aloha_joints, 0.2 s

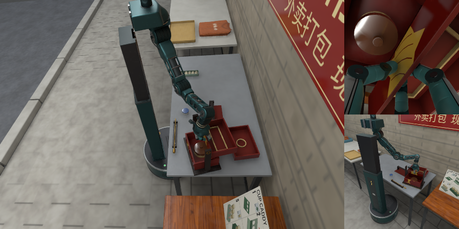R joints 73 35 65 -22 -106 -78, 228 -470 972, 30 0 -95, 95 0 30, 2, tips 0 -16 151, 5 3 151, -5 3 151. Torso joints 825. Base. Camera -34 -1213 2121, 6 65 -75, 97 -20 -10
[1.271, 0.619, 1.131, -0.389, -1.848, -1.359, 0.01, 0.000, -0.016, 0.151, 0.005, 0.003, 0.151, -0.005, 0.003, 0.151, 0.825, 0.000, 0.000, 0.000]

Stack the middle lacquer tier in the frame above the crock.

[1.356, 0.567, 1.210, -0.355, -1.832, -1.436, 0.28, 0.000, 0.016, 0.130, -0.031, -0.018, 0.114, 0.030, -0.018, 0.113, 0.825, 0.000, 0.000, 0.000]
